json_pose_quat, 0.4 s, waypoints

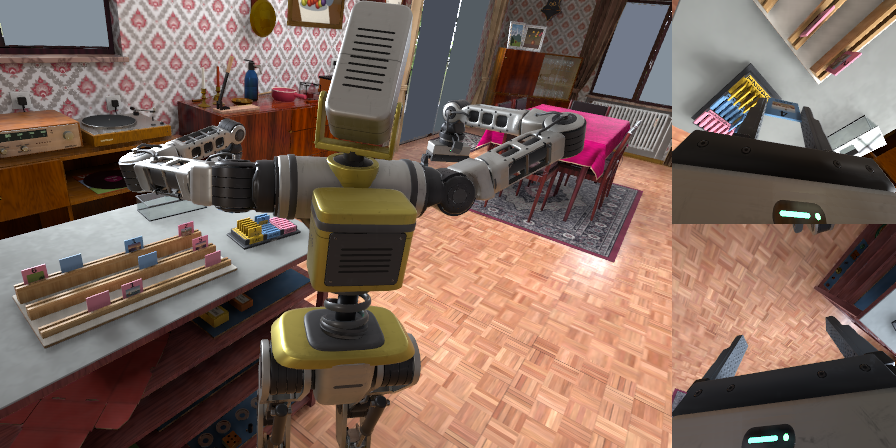R 350 -356 270, 0 0 -100, 0 100 0, 110. L 471 260 151, 3 8 -100, 33 94 9, 47. Base. Camera -728 207 684, 87 -21 -44, -19 -98 10
{"right": {"position": [0.350, -0.356, 0.270], "rotation": [0.000, -0.001, -1.000, 0.000], "gripper": 0.110}, "left": {"position": [0.471, 0.260, 0.151], "rotation": [0.006, 0.166, 0.985, 0.043], "gripper": 0.047}, "base": [0.000, 0.000, 0.000]}

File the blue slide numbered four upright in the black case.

{"left": {"position": [0.493, 0.220, 0.151], "rotation": [0.002, 0.009, 0.999, 0.049], "gripper": 0.043}}
